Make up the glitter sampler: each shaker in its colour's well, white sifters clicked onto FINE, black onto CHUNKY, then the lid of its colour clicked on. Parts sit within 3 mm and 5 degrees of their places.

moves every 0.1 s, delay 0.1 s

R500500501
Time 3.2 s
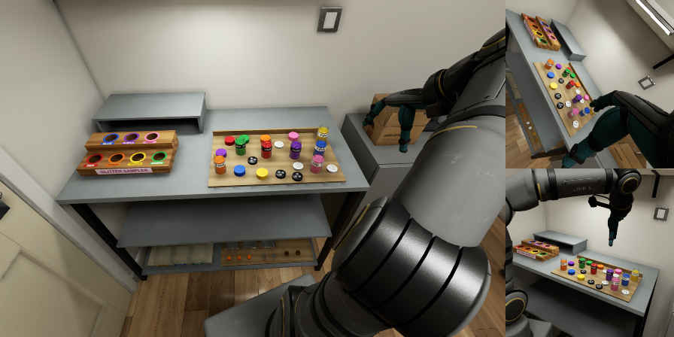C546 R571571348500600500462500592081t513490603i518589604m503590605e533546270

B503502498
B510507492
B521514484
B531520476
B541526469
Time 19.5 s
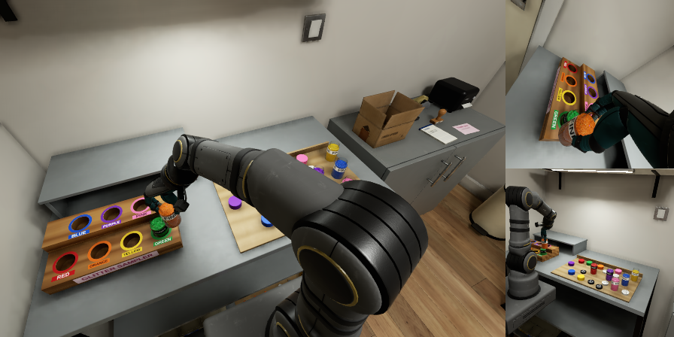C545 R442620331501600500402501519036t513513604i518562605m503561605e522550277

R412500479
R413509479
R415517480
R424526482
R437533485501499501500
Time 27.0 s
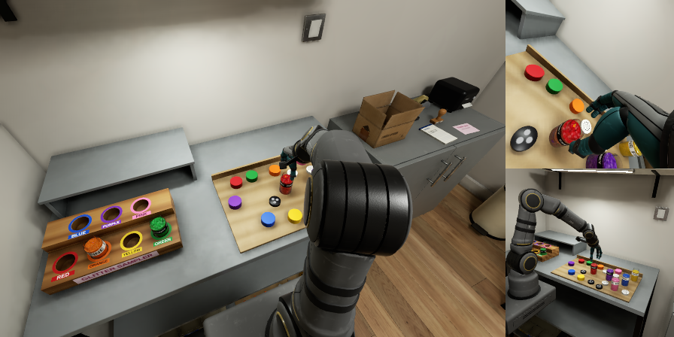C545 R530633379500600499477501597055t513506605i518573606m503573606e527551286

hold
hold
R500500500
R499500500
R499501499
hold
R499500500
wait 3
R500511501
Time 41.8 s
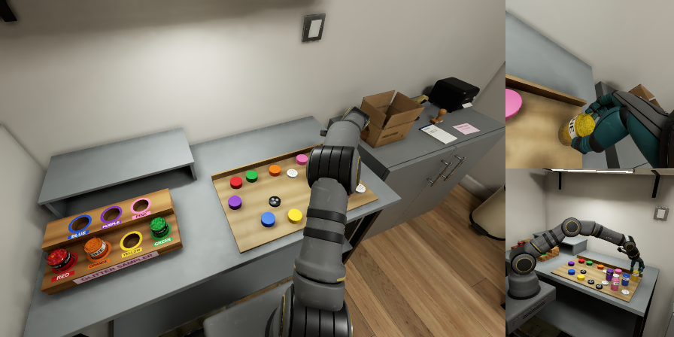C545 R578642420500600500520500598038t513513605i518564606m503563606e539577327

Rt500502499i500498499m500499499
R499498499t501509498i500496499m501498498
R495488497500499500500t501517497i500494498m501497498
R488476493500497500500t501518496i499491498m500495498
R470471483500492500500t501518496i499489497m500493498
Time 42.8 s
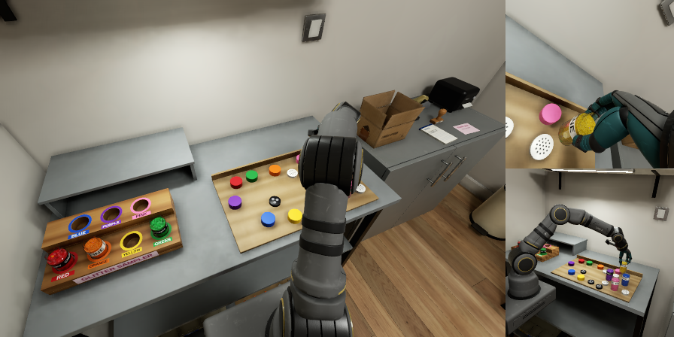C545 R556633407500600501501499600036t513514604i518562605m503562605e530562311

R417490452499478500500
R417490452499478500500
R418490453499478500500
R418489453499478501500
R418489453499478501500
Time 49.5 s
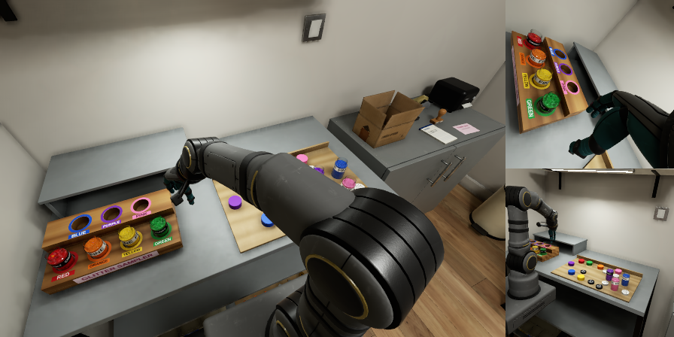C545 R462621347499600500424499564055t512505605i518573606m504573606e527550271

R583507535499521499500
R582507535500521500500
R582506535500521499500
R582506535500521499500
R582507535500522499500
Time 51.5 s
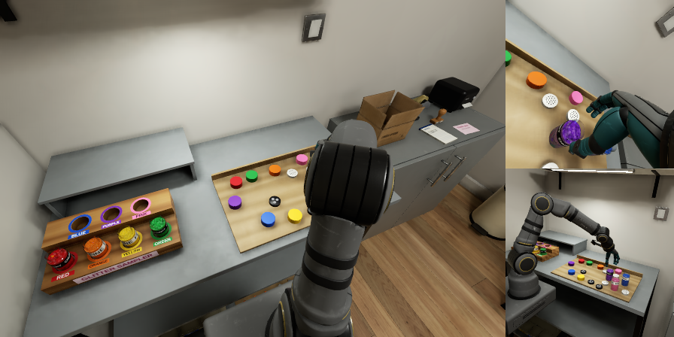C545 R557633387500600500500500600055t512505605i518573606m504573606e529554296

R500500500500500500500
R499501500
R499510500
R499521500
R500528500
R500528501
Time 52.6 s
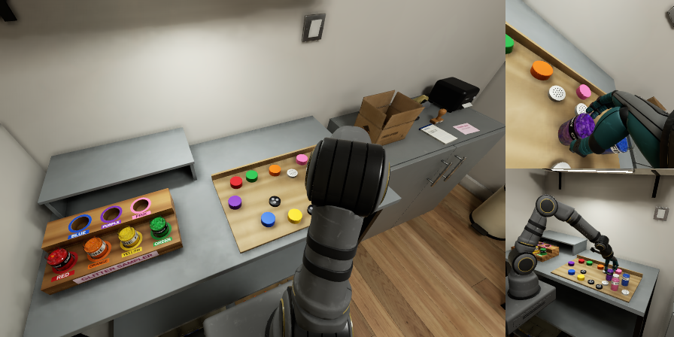C545 R557644387500600500500500600043t512511605i518567606m504565606e531556301

Rt500510500i500488500m500488500
Rt500502499i500498499m500498499
R499498500t501509498i499496499m500498498
R494489499t501517497i499494498m500497498
R485479496500498500500t501518497i499492498m500495498
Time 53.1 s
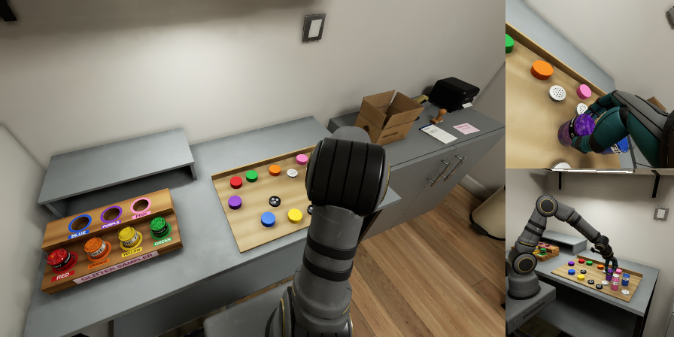C545 R557643387500600500500500600036t513513604i518562605m503562606e531556300

R466474491500494500500t501515497i500491498m500493498
R447474486500489500500t501512498i500492498m500494498
R430478481499485500500t501514497i500491498m500493498
R421481479499483500500t501516497i500490498
R416484477499482500500t501518496i499489498m501493498
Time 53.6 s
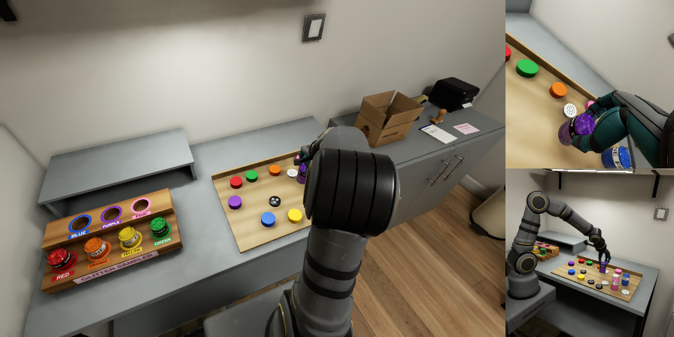C545 R538635382500600500487500599036t513514604i518562605m503562605e527552289

R415486476500482500500t501518497
R414487476500482501500
R414488476500482501500t500517497
R413490477500482501500
R413491476500481500500
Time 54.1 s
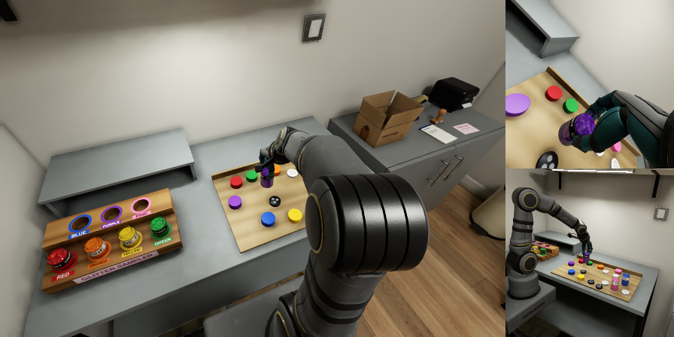C545 R506630374500600500465500594036t512514604i518562605m504562605e527550280

R413492476500481500500
R413492476500481500500
R413493476500482501500
R413494476499482501500
R413494476499482501500
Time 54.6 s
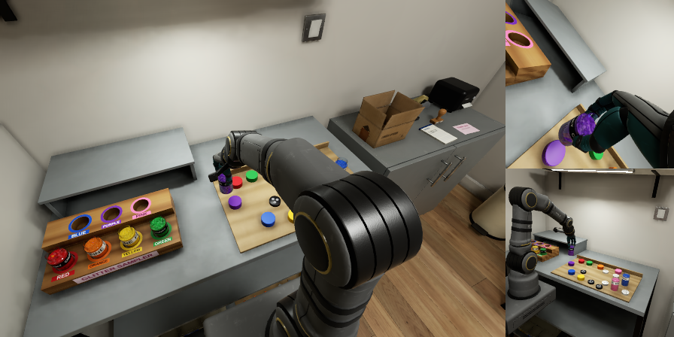C545 R474627365500600500444500583036t512514604i518562605m504562605e523550280

R412495476499481500500
R412495476500481500500
R412495476500481501500
R413496476500482501500
R413496476500482501500
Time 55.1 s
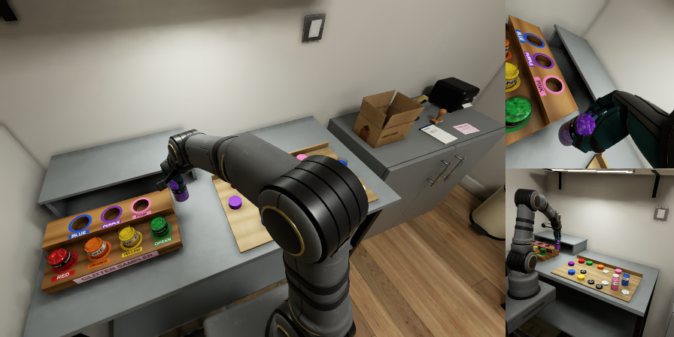C545 R442625356501600500426501567035t512514604i518562605m504562605e514553288

R414496476500482501500
R415495476500482501500
R421496478500483501500
R428498480500485501500
R444504485500488501500
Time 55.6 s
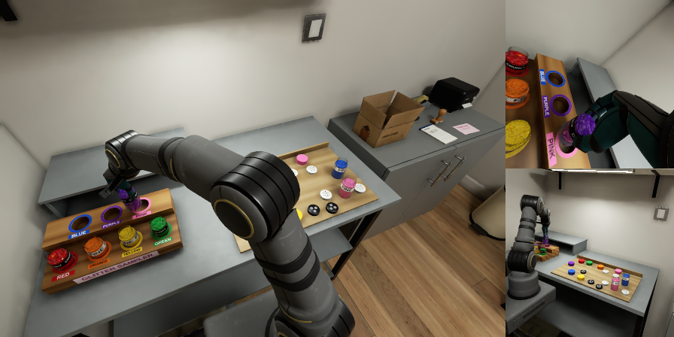C545 R411624347501600500413501549035t512514604i518562605m504562605e499560296

R459509489500491501500
R476510494500494501500
hold
hold
Rt501515497i500491498
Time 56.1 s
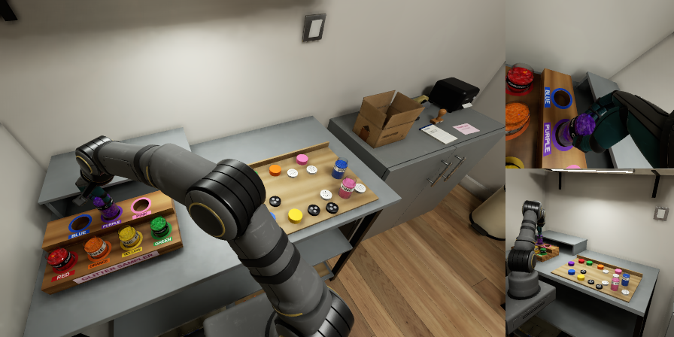C545 R400627345500600500409500542035t512514604i518562605m504562605e493566299

Rt501512498i500493499m500494499
R501499500
Rt501513498
R501501500
R501503500
R501508500
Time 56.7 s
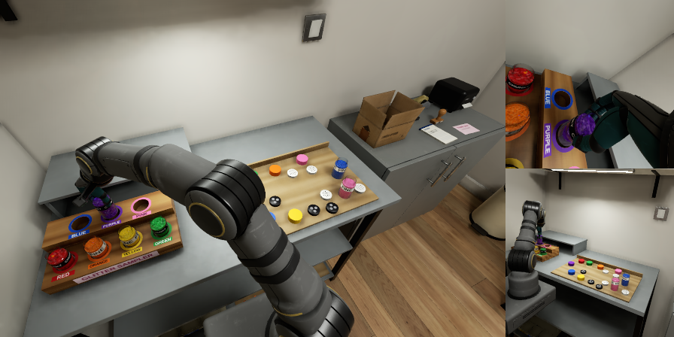C545 R400627344500600500409500542036t512514604i518562605m503562606e493566299

R501512500
R501515500
R501515501
R501513501
R501511501
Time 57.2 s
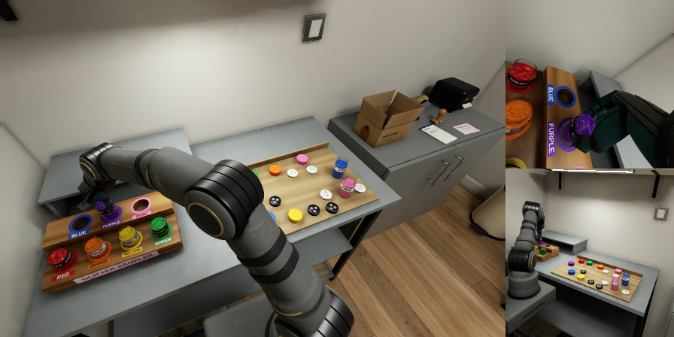C545 R400632344500600500409500542036t512514604i518562605m503562606e492567300

hold
hold
hold
hold
hold
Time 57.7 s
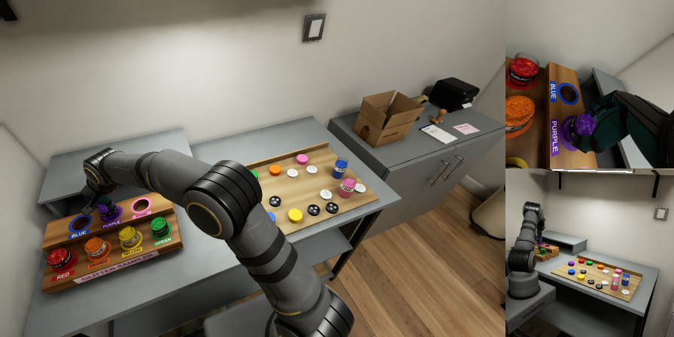C545 R400634344500600500409500542036t512514604i518562605m503562606e492567300

Rt501506499i500496499m500497499
Rt500499500i500499500m500499500
Ri500501500m500501500
Rt500499500i500502500m500502500
Rt500499500i500503500m500503500
Rt500498500i500503500m500503500
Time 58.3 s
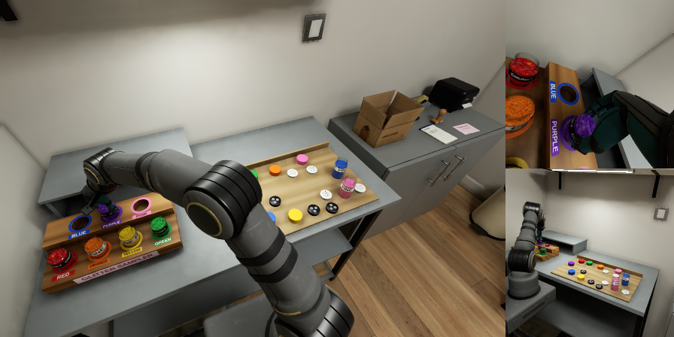C545 R400634344500600500409500542040t512511604i518564605m503564606e492567300

Rt500496500i500505500m500506500
Rt500498500
Rm500503499
Rt501501500
R501492500500501500500t501497500i500505500m500504500
R502476500500502500500m500504500
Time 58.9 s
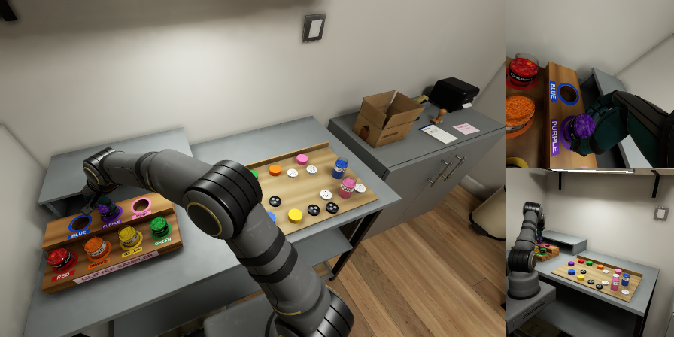C545 R400634344500600500409500542048t512509604i518569605m503569605e492567300

R511461502500505500500t500497500
R526450505500510500500
R546453509500514500500
R565466511500517500500
R578481513500518500500
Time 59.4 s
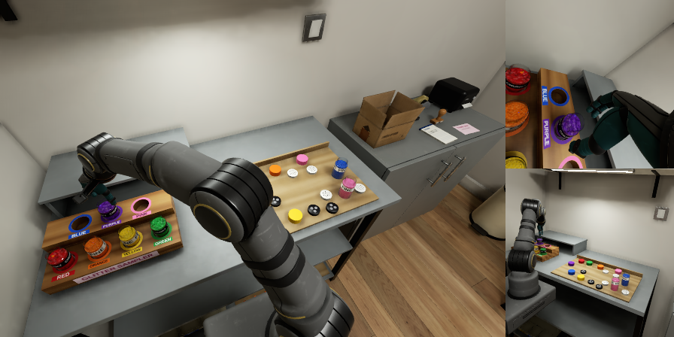C545 R407621346500600500414500550055t513506604i518573605m503573605e500559294

R586492515500519500500
R589499516500519499500
R590503516500520499500
R590505515500519499500
R589506515500519500500
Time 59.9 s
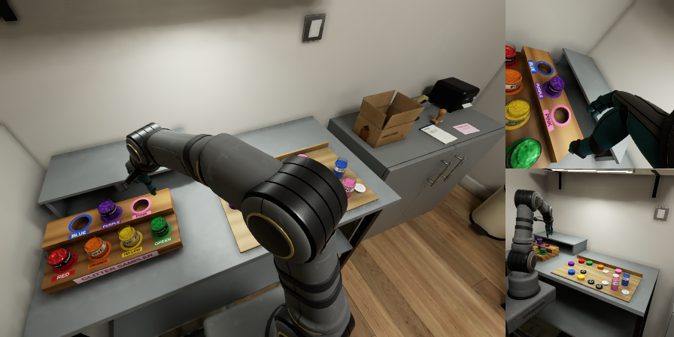C545 R438618351500600500428499569055t513506604i518573605m503573605e517551283

R589506515499519500500
R589507515499519500500
R589507515499519499500
R589507515500519499500
R589507515500519499500
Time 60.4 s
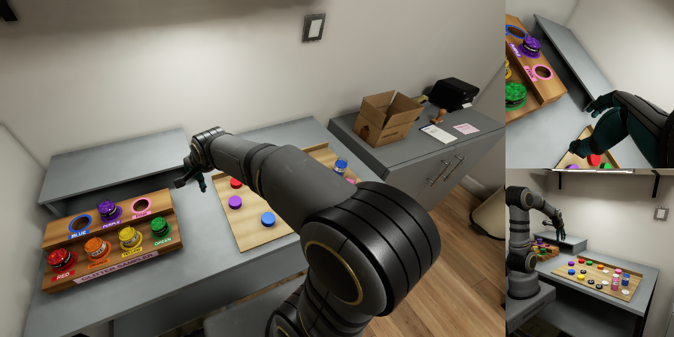C545 R471620356499600500447499585055t513506604i518573605m503573605e529550272

R588507515500519499500
R588507515500519499500e516502485
R588507515500519499500
R588508515500519499500
R588508515499520500500
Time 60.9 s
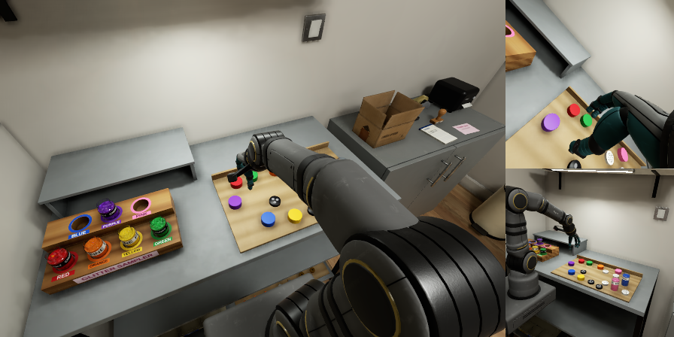C545 R503623362500600501469499595055t513506604i518573605m503573605e534550266

R588508516499520500500
R589508516500519500500
R589508516500519499500
R589508515500519499500
R589507515500519499500
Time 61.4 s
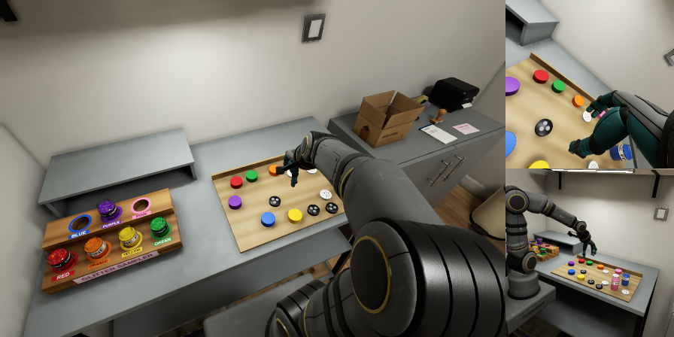C545 R535624368499600500492500600055t513506604i518573605m503573605e535548270

R588507515500519499500
R586507515500519499500
R581507515500518499500
R570509513501516499500
R555515510501512499500
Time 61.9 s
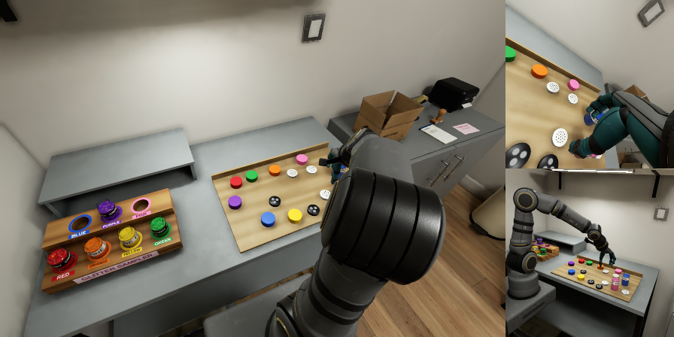C545 R567626373499600499516501599055t513506604i518573605m503573605e529549287

R538516507501509499500
hold
R510507502
hold
hold
